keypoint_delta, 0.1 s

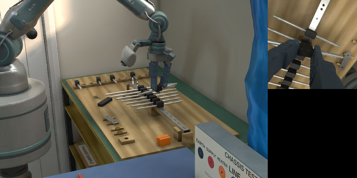R 56 565 1630, -8 100 -4, -87 -9 -49, 26. Base. Camera 707, -2 33 94, 100 5 0

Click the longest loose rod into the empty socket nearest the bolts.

R511510455494500493505501511 B500500500
